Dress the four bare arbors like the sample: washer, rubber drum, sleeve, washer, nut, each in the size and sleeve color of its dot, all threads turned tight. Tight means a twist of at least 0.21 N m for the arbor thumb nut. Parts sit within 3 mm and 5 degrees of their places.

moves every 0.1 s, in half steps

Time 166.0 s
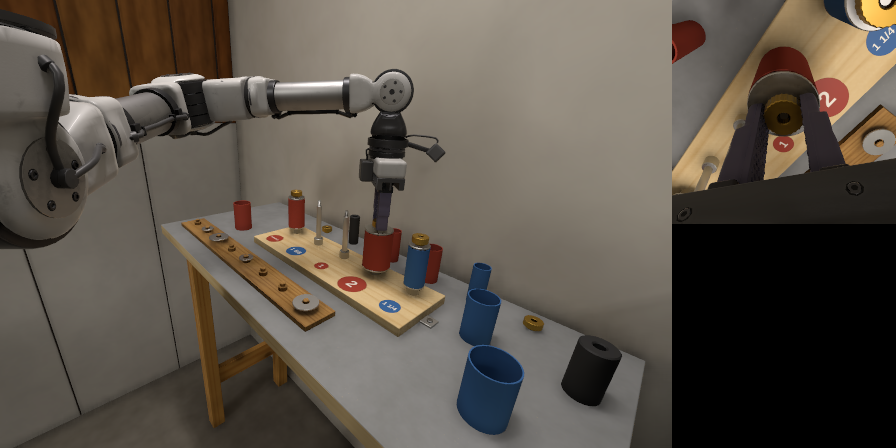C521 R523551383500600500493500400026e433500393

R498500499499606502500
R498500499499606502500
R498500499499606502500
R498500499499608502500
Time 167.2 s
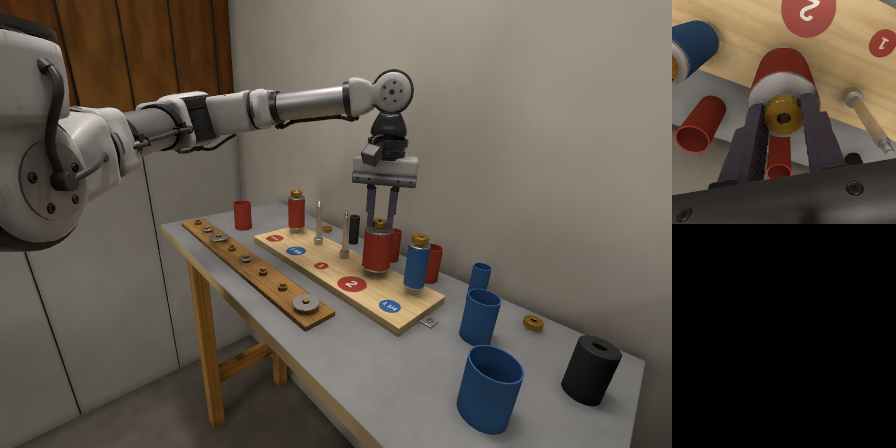C521 R523551383499600500403499525026e434507394

R498500499499564502500
R498500499499590502500e501480498
R498500499499604502500
R498500499500606500500
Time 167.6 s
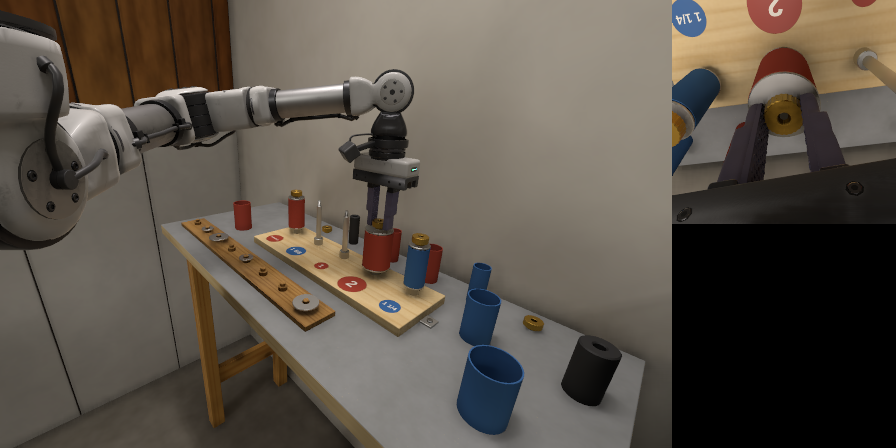C521 R523552383499600500434500575026e434505394

R498500499500606500500
R498500499499600502510
R498500499499564502500
hold
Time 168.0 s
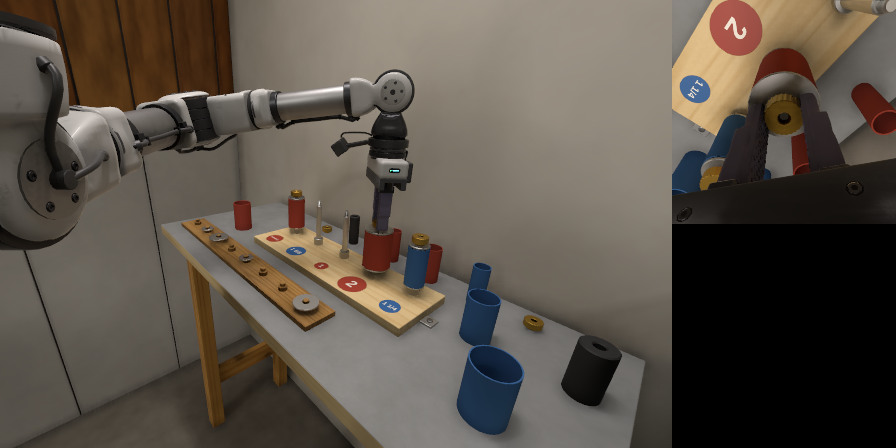C521 R523552383499600500491500600026e435507394

hold
R498500499500500500500
hold
R500502500500492500500
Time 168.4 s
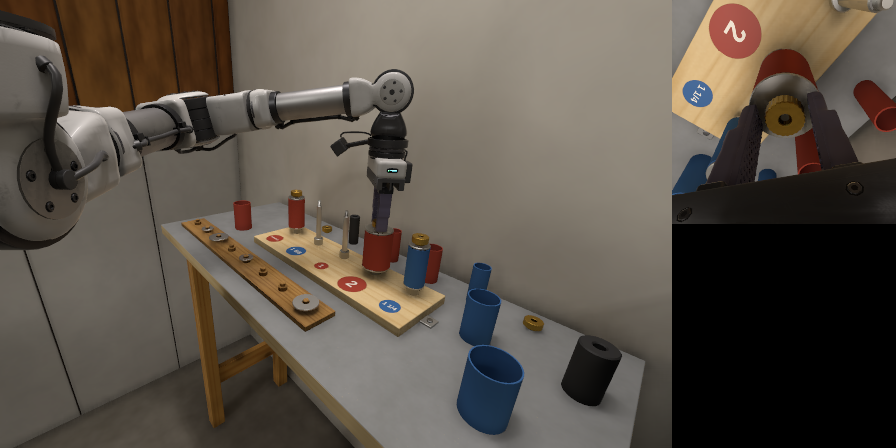C521 R523552383499600500496500600036e434507394

R500500500500456500500
R500500500500416500500
R500500500500396500500
R500500500500394500500
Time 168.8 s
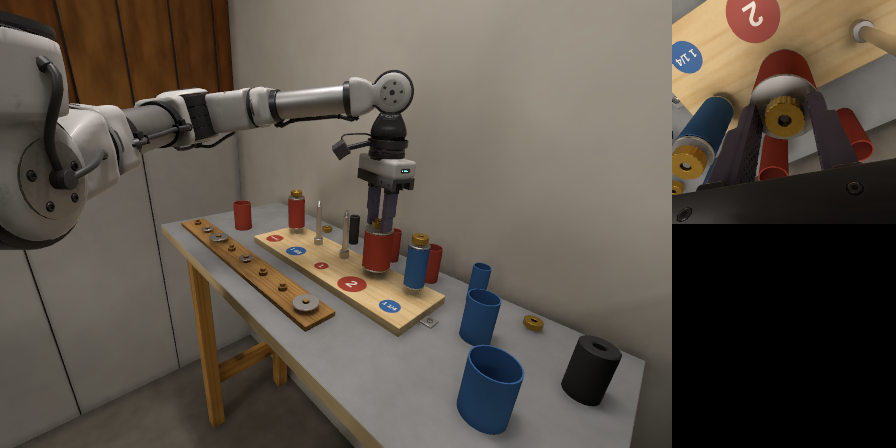C521 R523552383499600500448500585036e434505394

R500500500500394500500
R500500500500394500500
R500500500500394500500
R502498501500392500500
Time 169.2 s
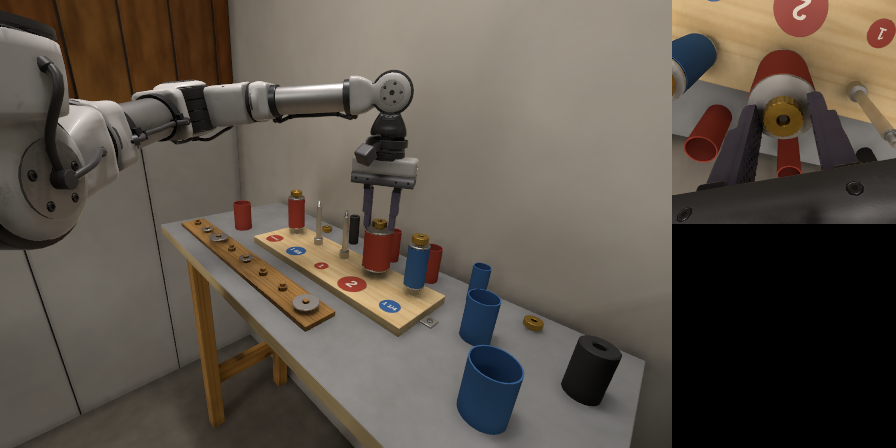C521 R523552383499600499403499524036e434502393

R500500500500392500500
R500500500500394500500
R500500500500394500500
R500500500502394501500
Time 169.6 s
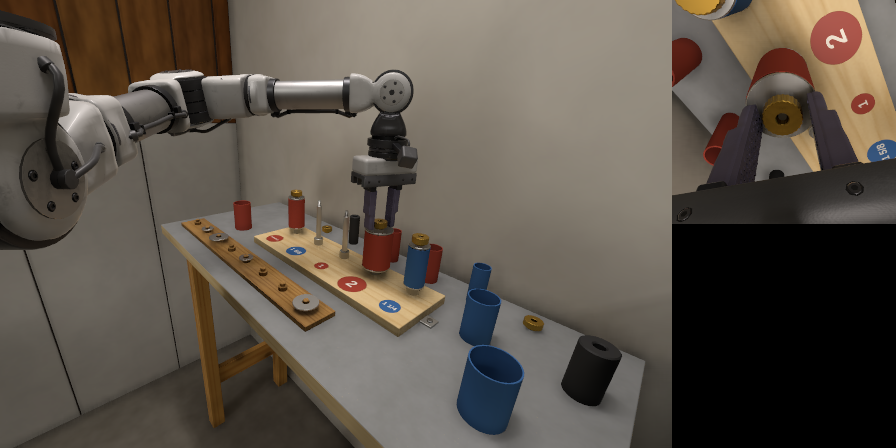C521 R523552383499600499410499457036e433498393

R500500500502394501500
R500500500500394500500
R500500500501392498500
R500500500501392498500e497484496
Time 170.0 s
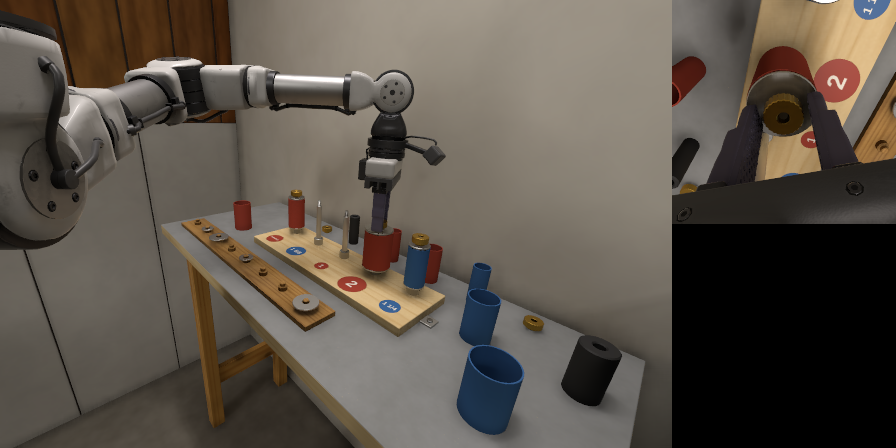C521 R523552383499600500477500403036e433493391

R500500500500394500500
R500500500500394500500
R500500500500394500500
R500500500500394500500
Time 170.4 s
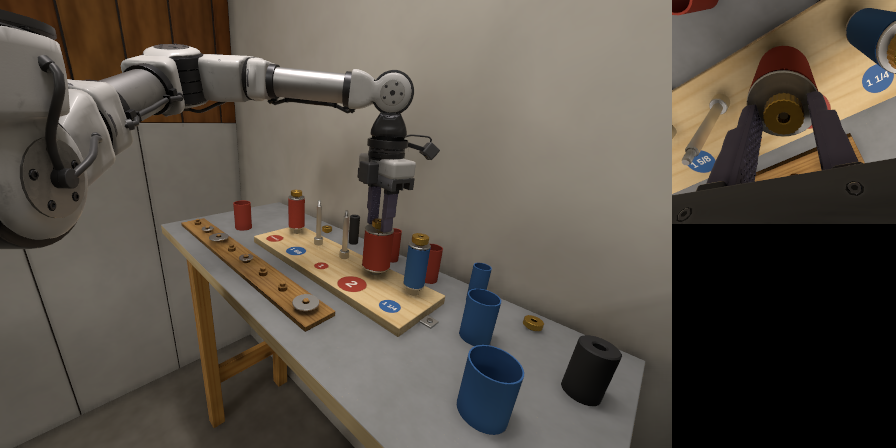C521 R523552383499600500552500415036e433489390

R500500500500394500500
R500498500502394501500
R500500500500394500500e500500500
R500500500501392498500e501510503
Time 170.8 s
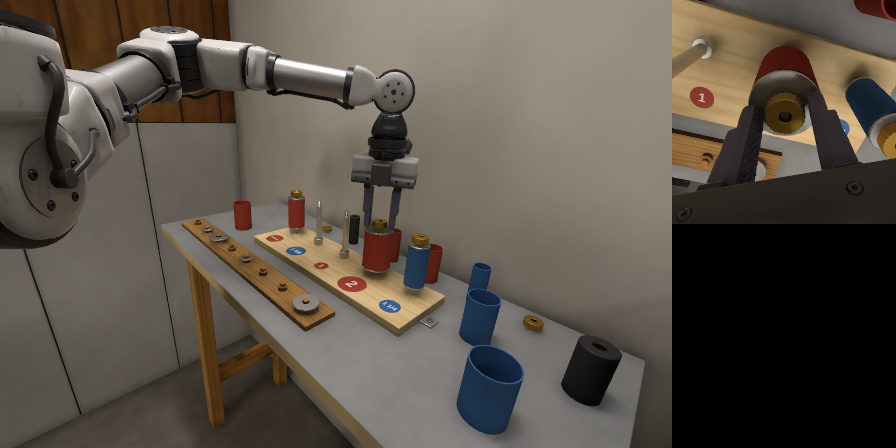C521 R523551383499600500597501476036e433485389

R500502500500392500500
R500498500500394500500e502502501
R501498498500394500500e501506503
R500502500500400500500
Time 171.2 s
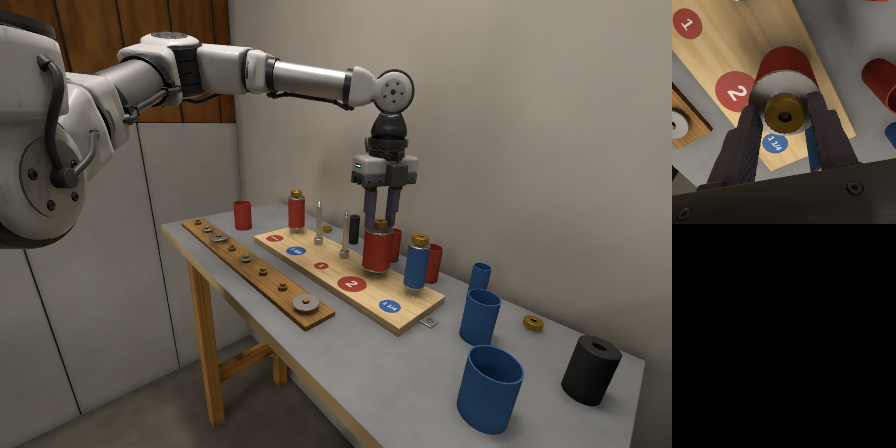C521 R523552383499600500585501552036e433486389

R500500500502436501500
hold
hold
R500502500500500500481
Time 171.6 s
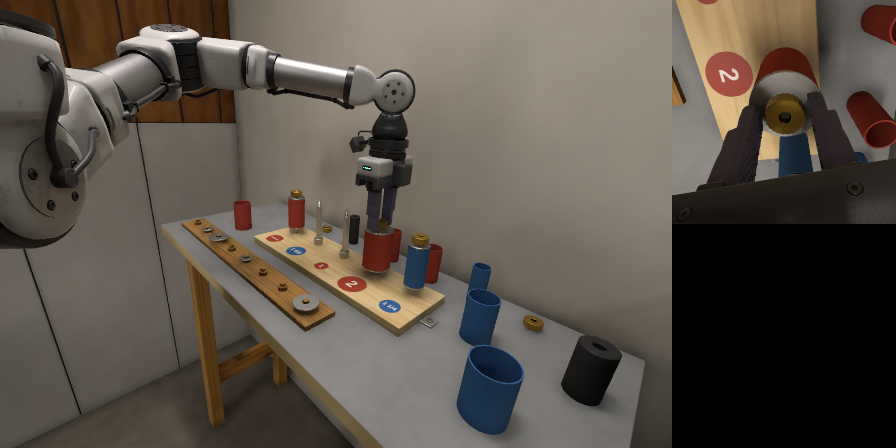C521 R523552383499600501567500574036e433483389

hold
R500500500
hold
hold
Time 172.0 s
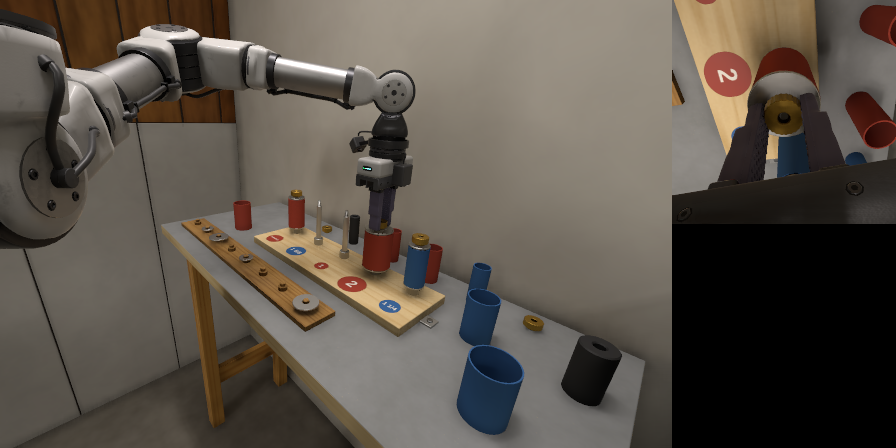C521 R523552383499600501567500574025e433483389

hold
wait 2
R498500499499546502500
R498500499499594502500
R498500499497614501500e497536512
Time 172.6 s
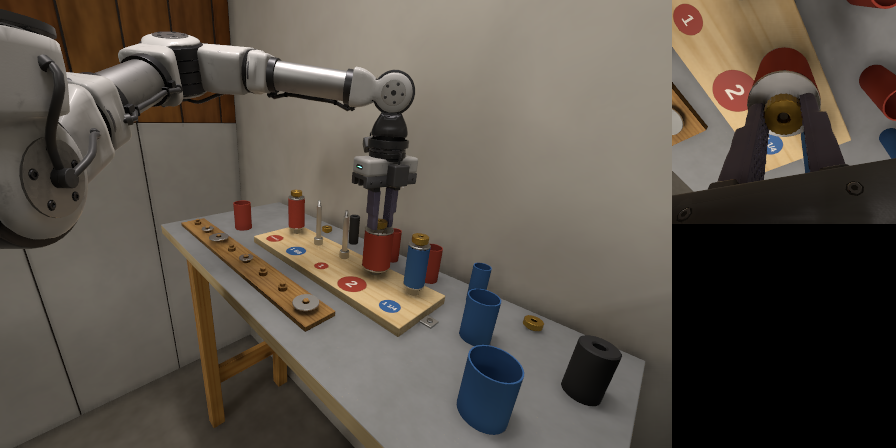C521 R523552383499600501592500539025e433486389

R498500499499612502500
R498500499499612502500
R498500499499614502500
R498500499499614502500
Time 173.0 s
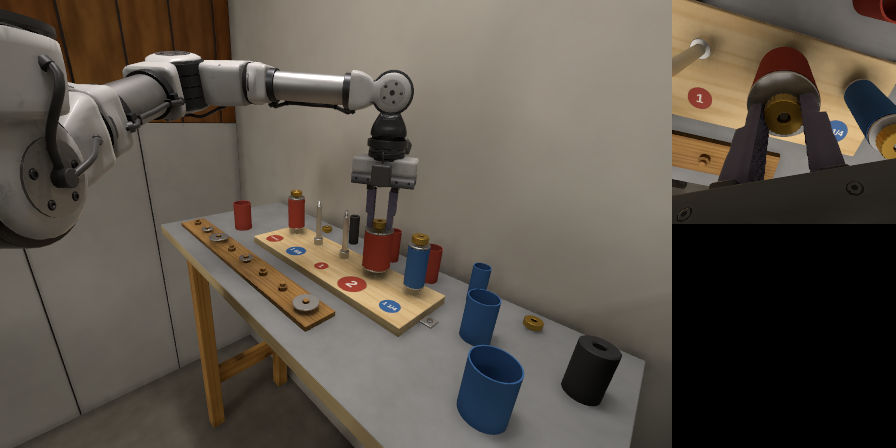C521 R523552383500600501591501458025e433492391

R498500499499614502500
R498500499499614502500
R500500500499614502500e502526505
R500500500499612502500
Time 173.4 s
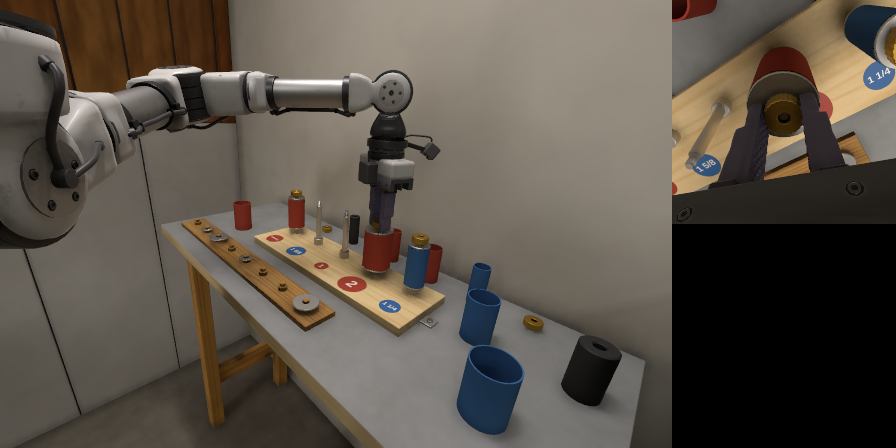C521 R523552383500600500530500405025e433497392

R500500500499612502500
R498500499500614500500
R498500499500614500500
R498500499500614500500
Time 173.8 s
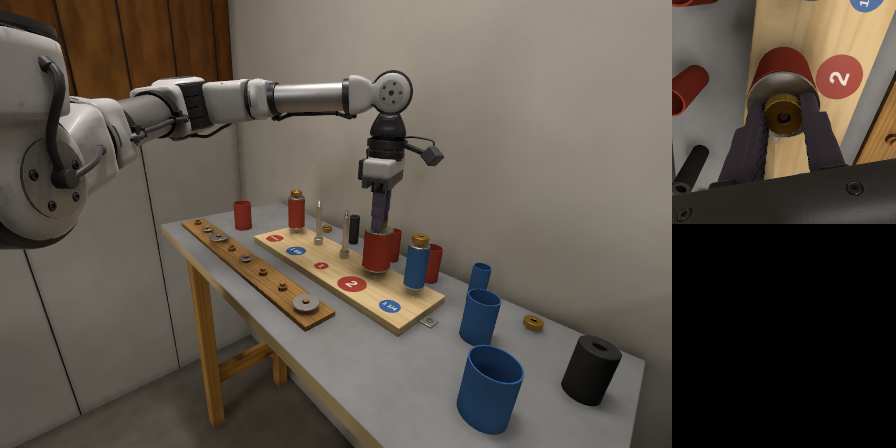C521 R523552383500600500449500414025e433501393

R498500499500614500500
R498500499500614500500e505522503
R498500499500608500500
R498500499500586500500
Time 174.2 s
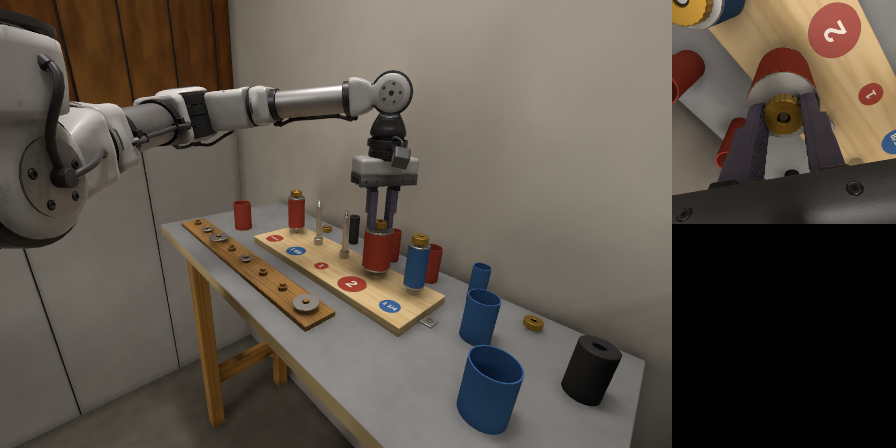C521 R523552383500600500403500476025e434505394

R498500499500562500500
R498500499500550500500
R498500499500548500500
R498500499500548500500
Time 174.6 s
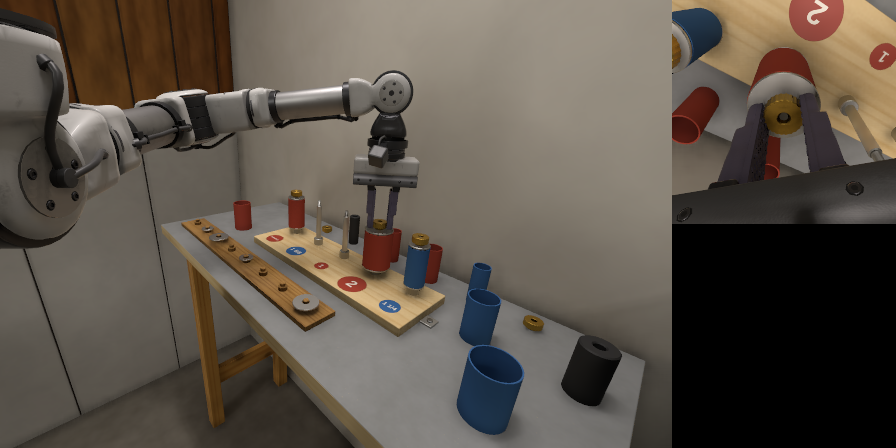C521 R523552383499600500401500514025e434506394

R498500499500548500500
R498500499500546500500
R498500499500546500500
R498500499500546500500
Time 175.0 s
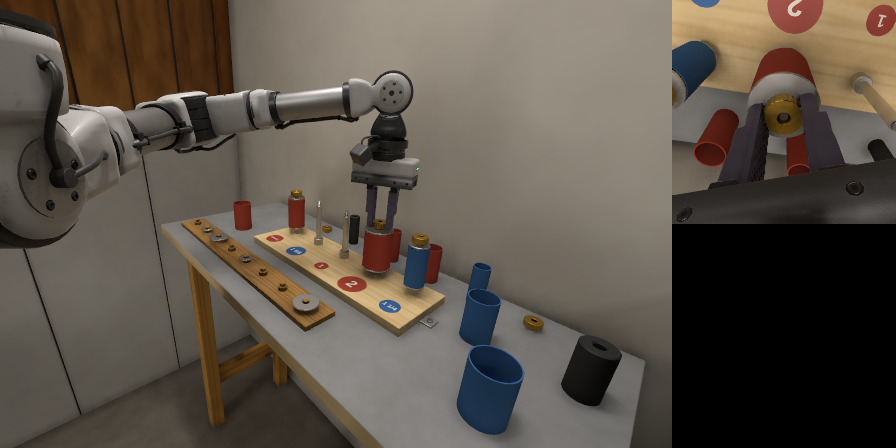C521 R523552383499600500412500547025e434507394

R498500499499548502500
R496500498499548502500
R498500499500548500500e498492499
R498500499500548500500e499476497
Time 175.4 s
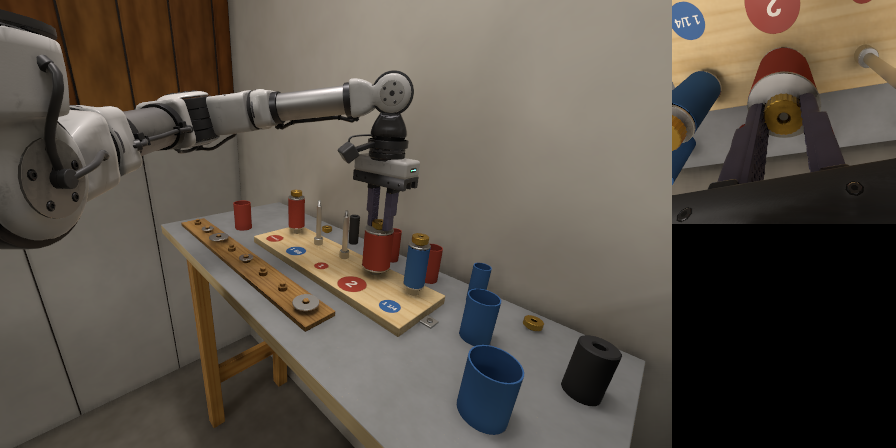C521 R523552383499600500433500574025e434507394

R498500499500546500500
R500500500500496500500e500500500
Re502508501
hold
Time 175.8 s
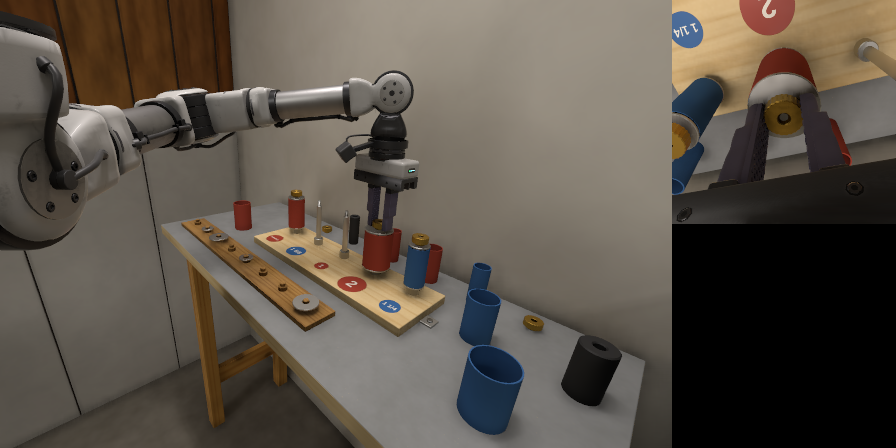C521 R523552383499600500435500576026e434505394

hold
hold
R500500500500498500512
hold
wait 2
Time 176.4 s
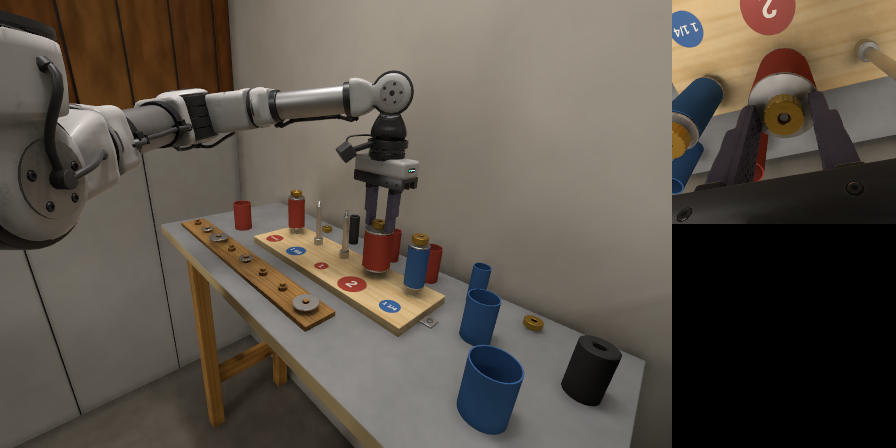C521 R523552383499600500435500576037e434506394

hold
hold
R500488500500496500500
R496474500499492502500
R479464503496484505500e488472497
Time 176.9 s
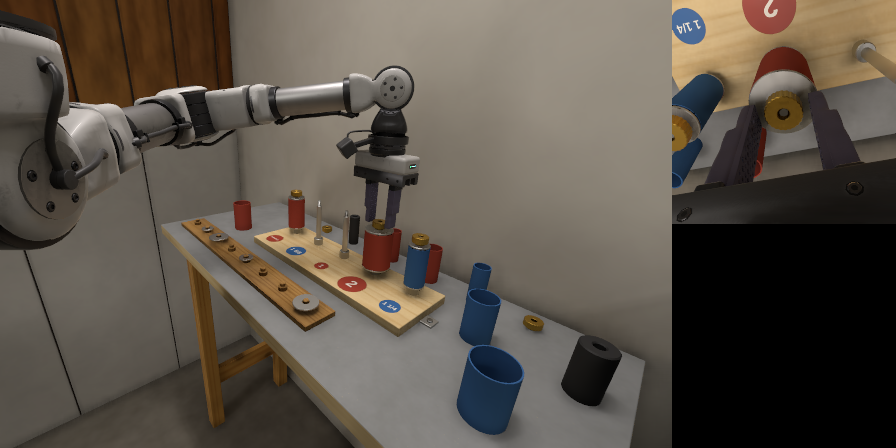C521 R523549383499600500433500574037e434504393

R459466507493478505507e466452492
R439482511492470507500e446460492
R425502513492466507500
R422516514490466506500
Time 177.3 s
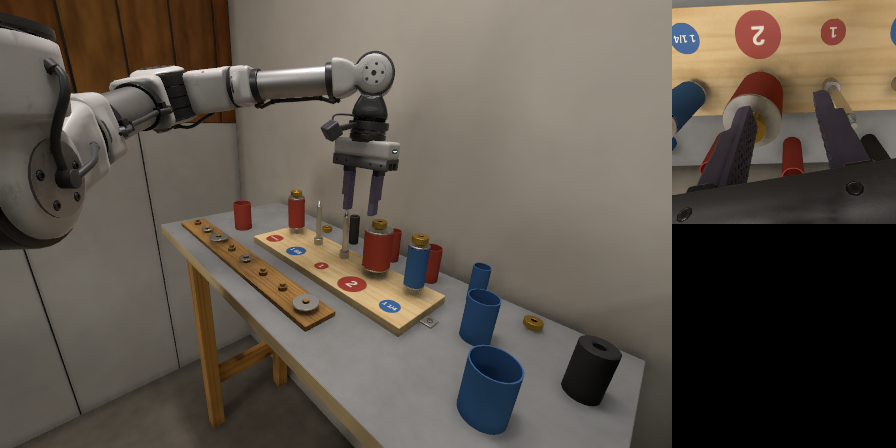C521 R511545385495600494419500558044e424497392

R422524514490468506500
R426530511488466507500
R428532512488466506500
R428534512488466506500
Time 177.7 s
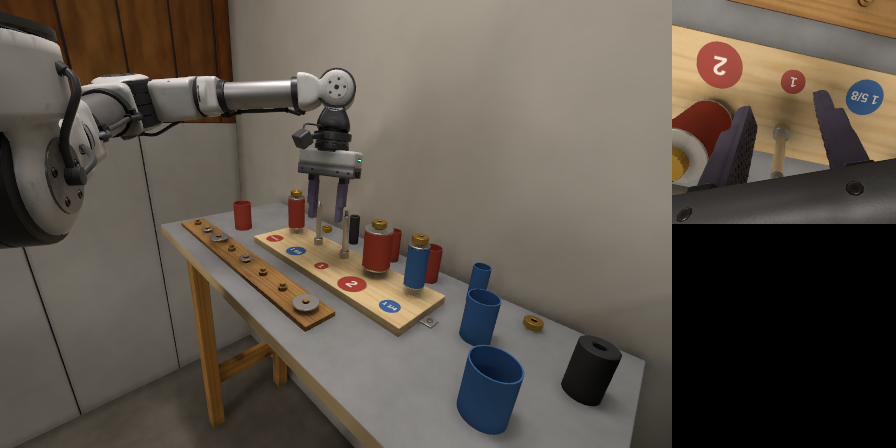C521 R495551387493599484407500537044e409502390

R428534512488466506500
R428532512489466504500
R428532512488466501500
R430534513488468501500
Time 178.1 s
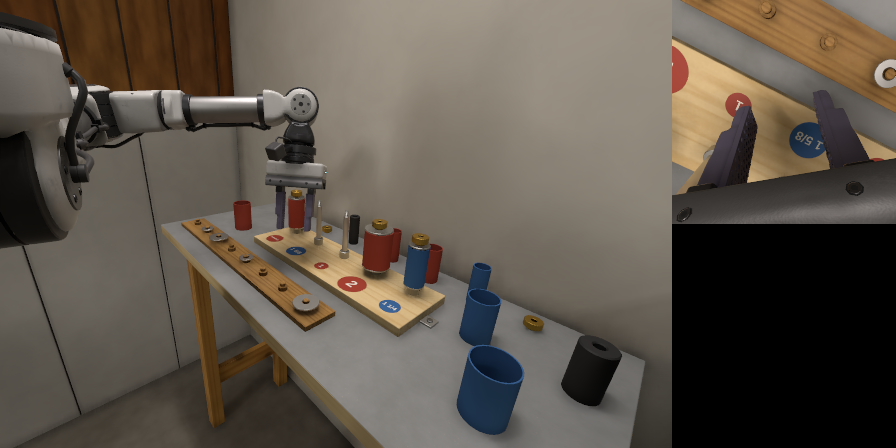C521 R480558390497597475401500512044e393507384

R430534513488468501500
R430532513488466501500
R431530513488466501500
R437530512489470499500
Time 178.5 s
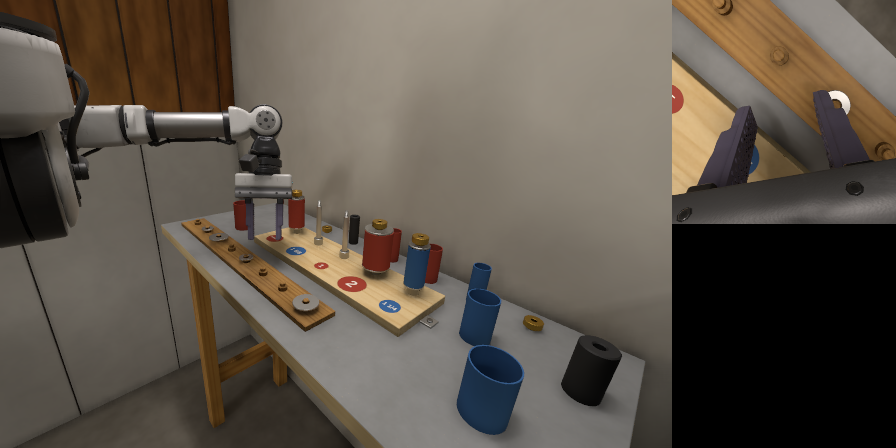C521 R465565392504594466401499487044e379512376

R446526510490474497500
R461518508494482499500
R476512504496488500500
R490506502
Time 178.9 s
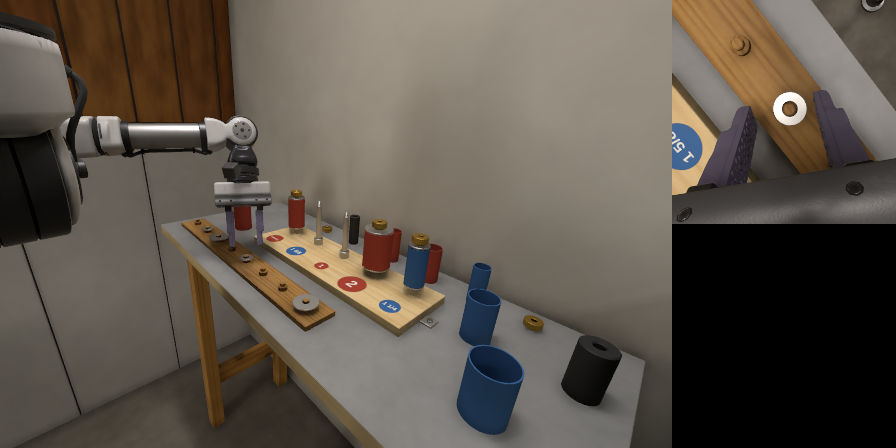C521 R456569394509592462404499474044e372516370

hold
hold
R502508501
R502516501502502501500
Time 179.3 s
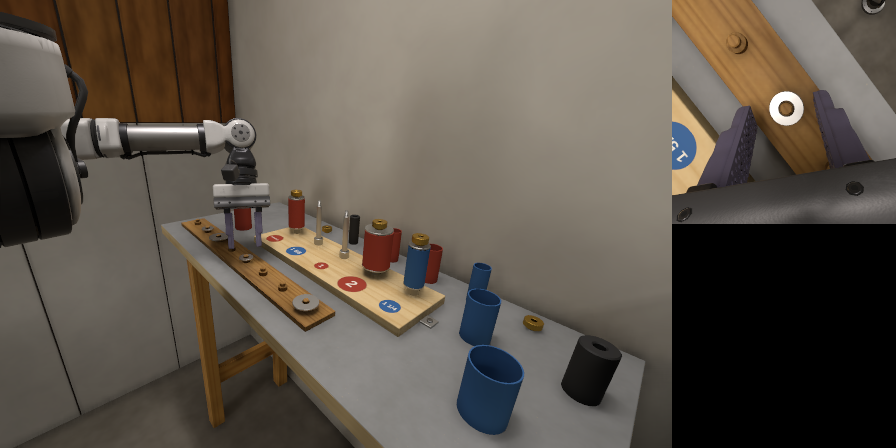C521 R456571394510592462404499472044e372517370

R502526501
R500530500
R500526500
R500518500
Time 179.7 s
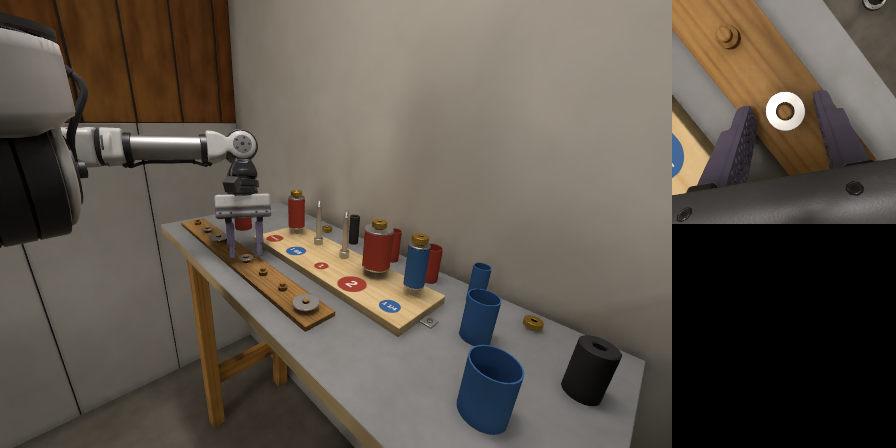C521 R456576394509592462404499473044e372519370

hold
hold
R499500502500500500479
hold
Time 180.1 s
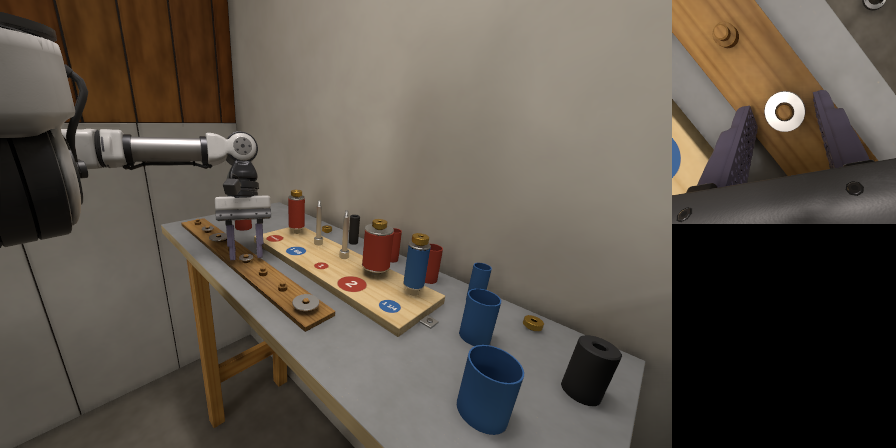C521 R456577394509592462404499473044e372520370

hold
hold
hold
hold
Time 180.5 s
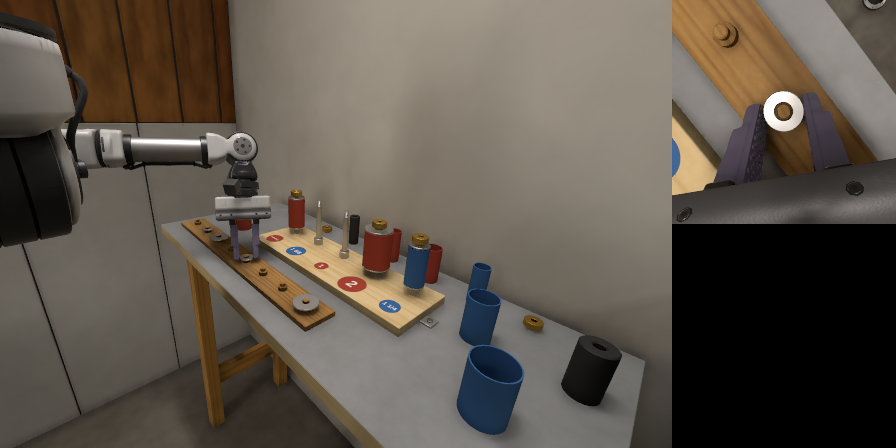C521 R456577394509592462404499473029e372520370

hold
hold
R500500500500500500493
R500500500500500500504
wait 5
R500486500
R504470500
R524450501
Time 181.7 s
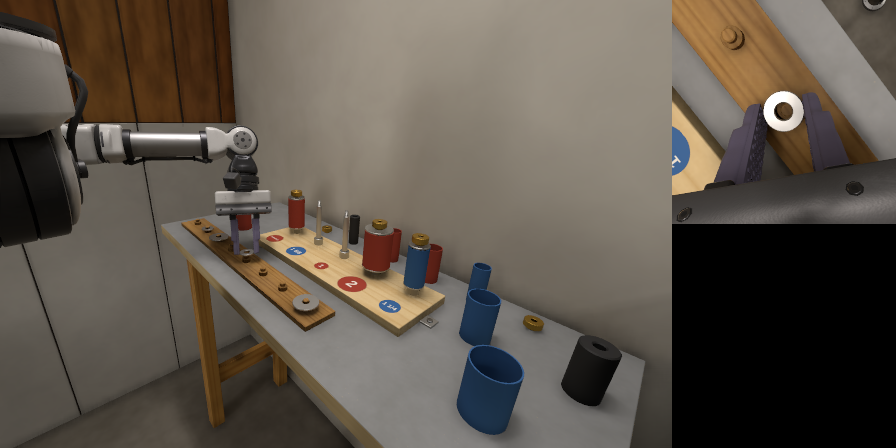C521 R457573394510592462404499473029e372518370

R547438503
R570438507
R585446508
R591450509
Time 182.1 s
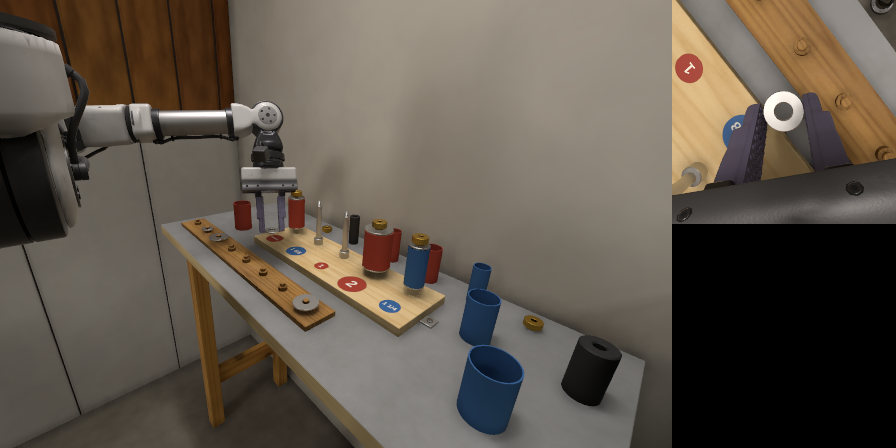C521 R472560396509592462404498473029e382512378

R593452509e575470543
R593452509e579466538
R594454508
R594454508
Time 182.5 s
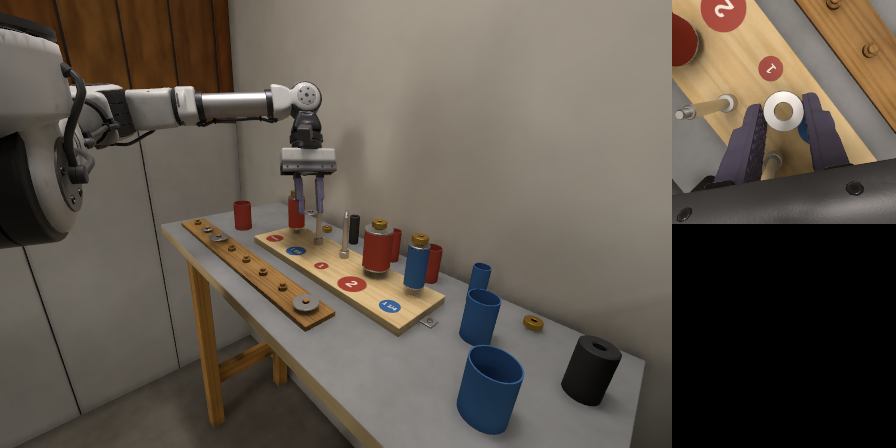C521 R492550398509592462404498473029e400505387

R589458510
R576474508
R562492505
R539508503
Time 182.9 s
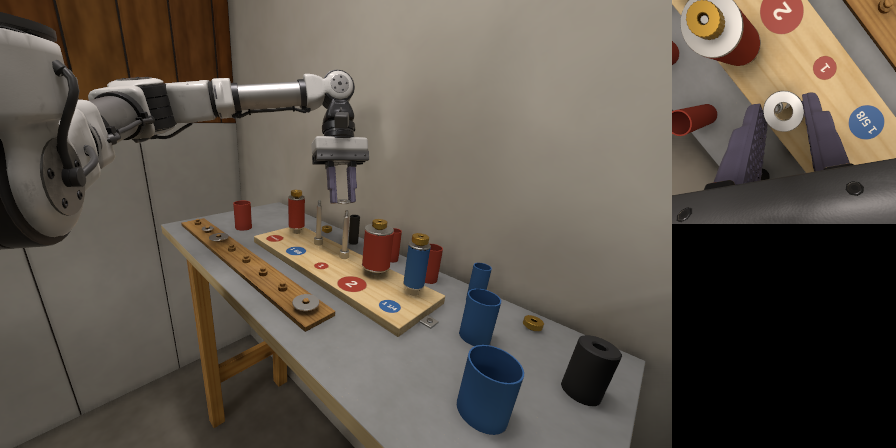C521 R507546399509592463404498473029e416502391

R517518502
R504514502
hold
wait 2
R500502500
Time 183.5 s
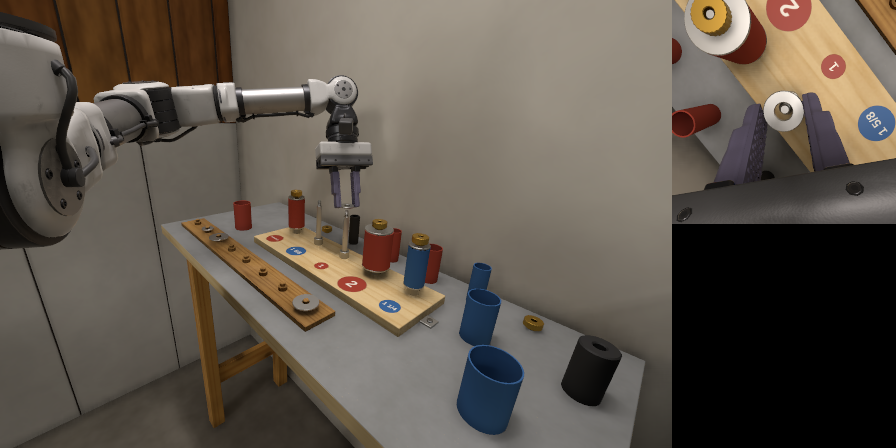C521 R508548399509592463404499473029e417503392

R500506500501500498500
R500510500
R500510500
R500510500
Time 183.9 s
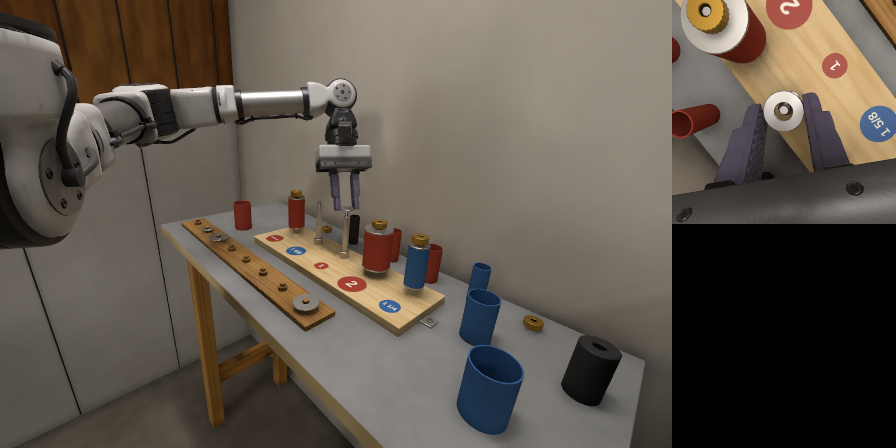C521 R508550399510592463404500473029e417504392

R500512500
R500512500
R500512500
R500510500
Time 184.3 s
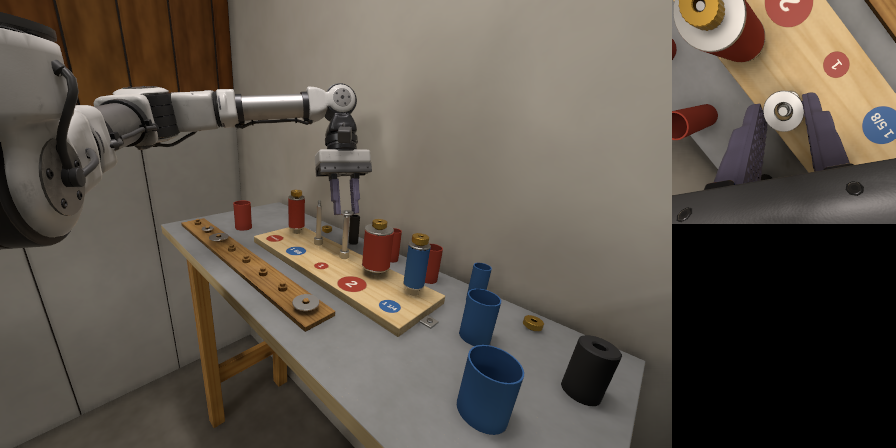C521 R508552400510592463404500473029e417506392

R500508500
R500506500
R501506498
R500506500
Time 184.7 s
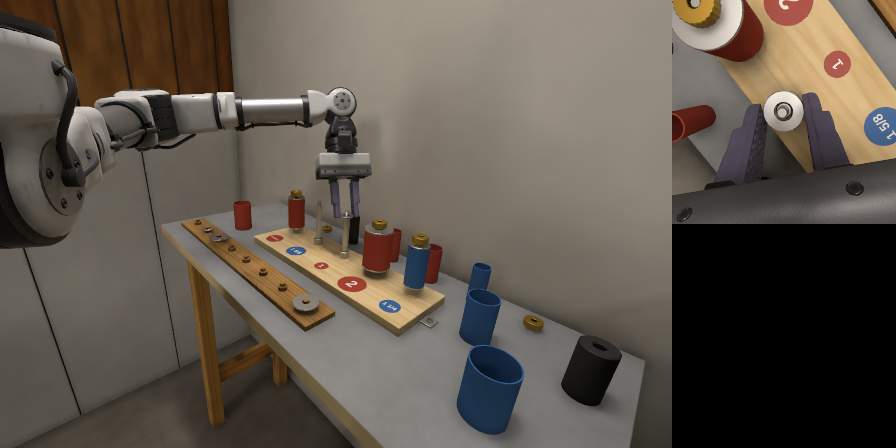C521 R509553399510592463404500473029e417506392

R500508500
R500506500
hold
hold
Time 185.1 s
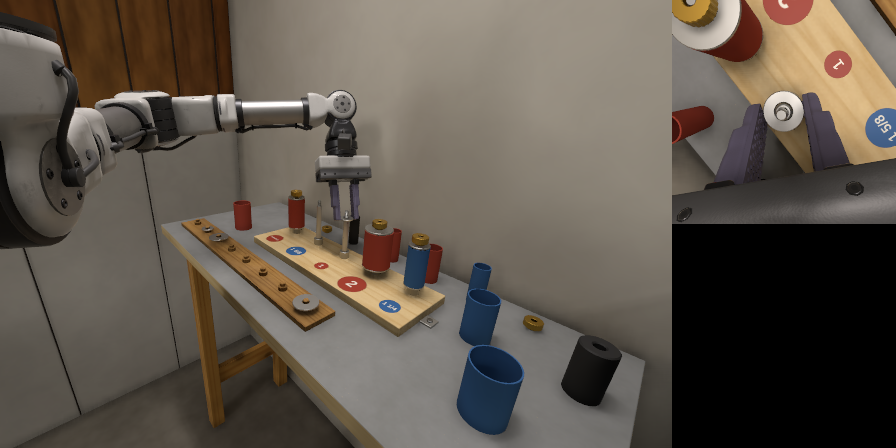C521 R508555399510592463404500473029e416507392

R500516500
R500534500
R500552500
R500564500
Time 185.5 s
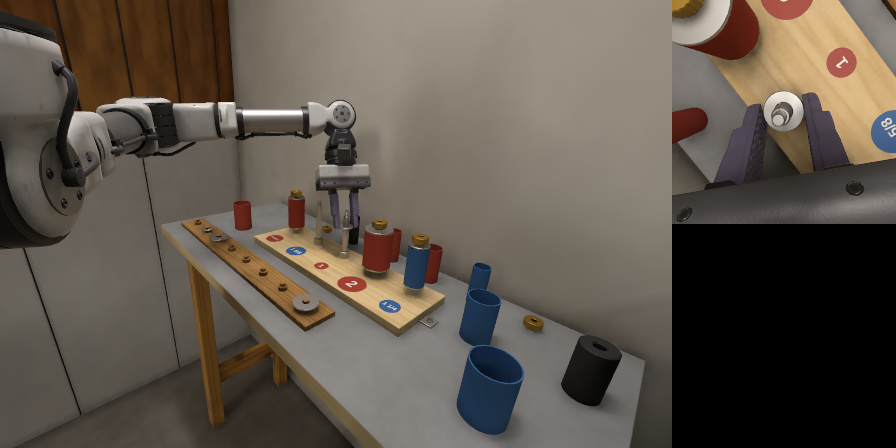C521 R508561399510592463404500473029e416510392

R500562500
R500552500
R499534502
R500522500
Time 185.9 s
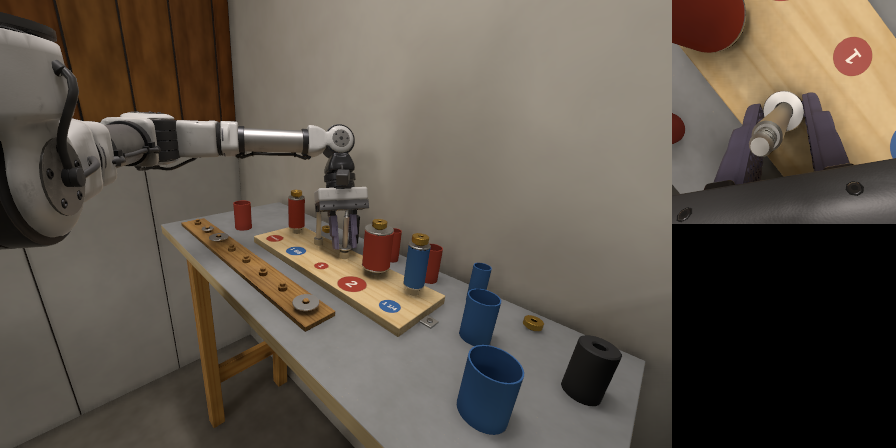C521 R508572399510592463404500473029e416516392

R500510500
hold
hold
R500502500500500500510
hold
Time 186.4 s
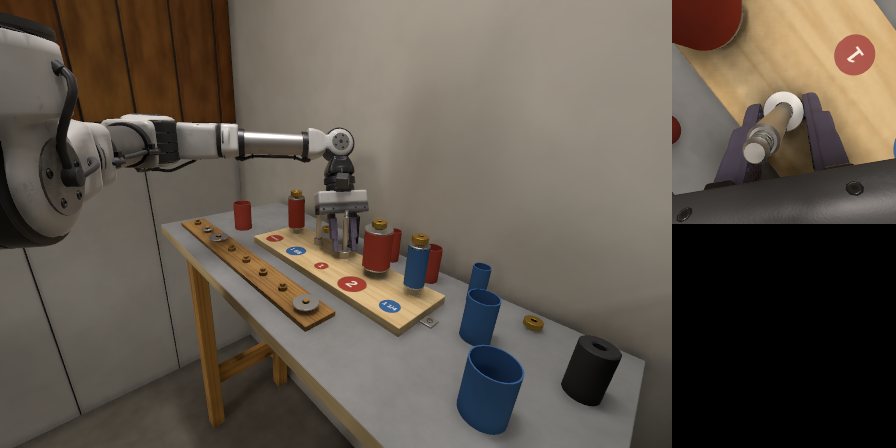C521 R508573399510592463404500473029e416517392

hold
hold
hold
hold
R500488500502502501500
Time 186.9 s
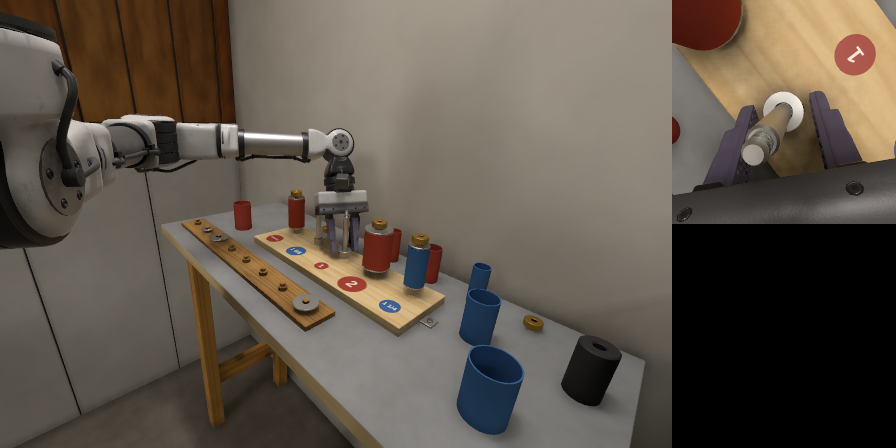C521 R508574399510592463404500473039e416517392

R499476502505506503500
R498462504513516504500
R498454508519522502500
R502446514523526502500
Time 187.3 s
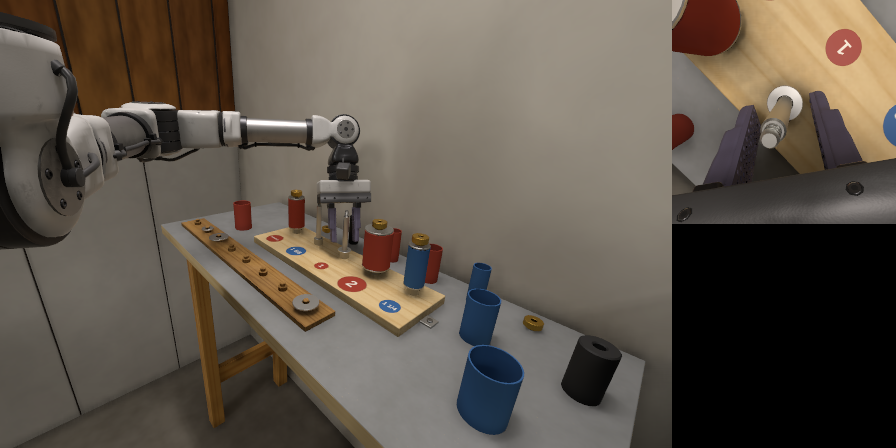C521 R508566400505595470402500483039e418510393

R502448523525528503500
R507458537525528503500
R511474550524528501500
R516488559523528498500
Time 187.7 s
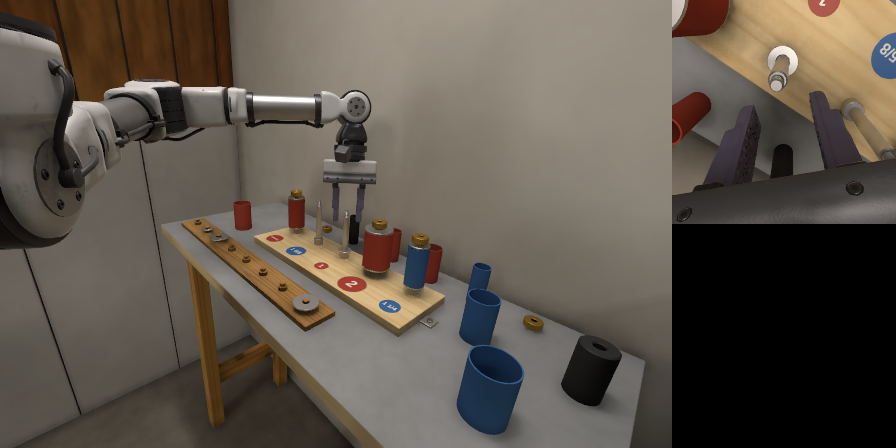C521 R510557408499599488400500503039e422502392

R517500561523528498500
R516504563526528497500
R516504563525528494500
R517502557523526493500
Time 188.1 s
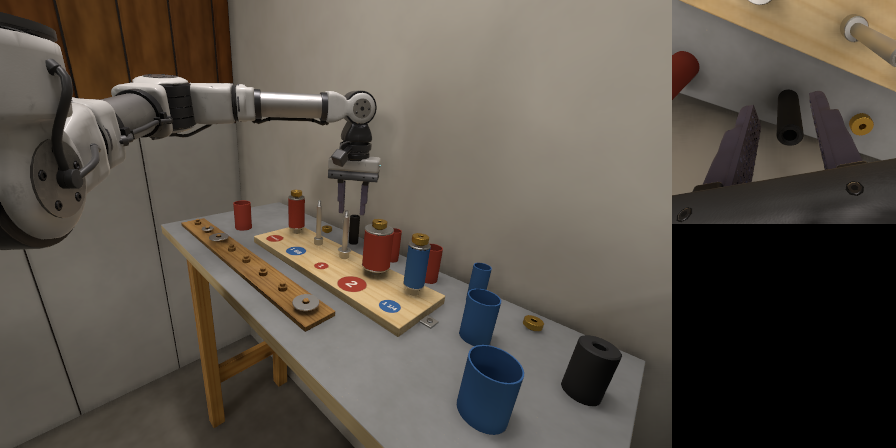C521 R513558421501600505403500524039e425501393

R516502550520524494500
R513502537515516496500
R507502523508510497500
R504500511
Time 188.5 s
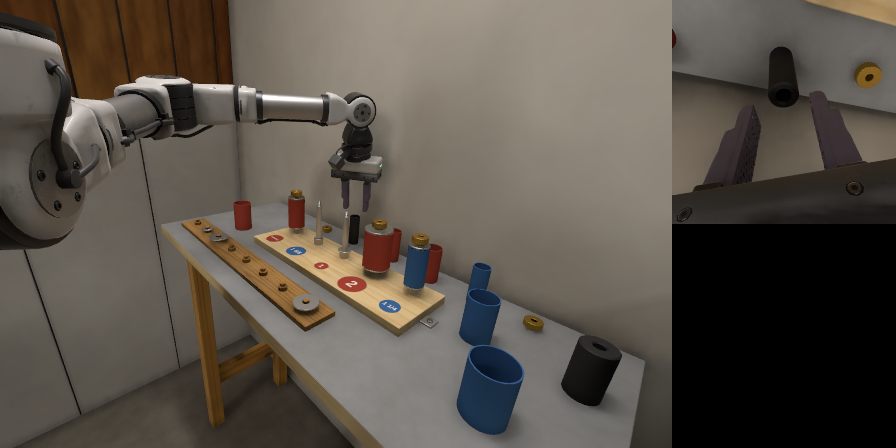C521 R516558429506599516407499537039e426501393

hold
R500500500501500498500
hold
hold
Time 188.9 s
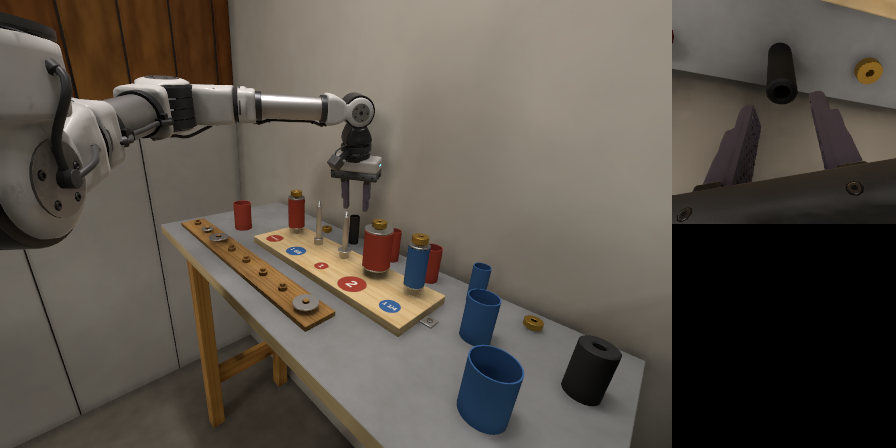C521 R516558430507598516407500537039e425501393

R501512498
R501528498
R500542500
R500548500
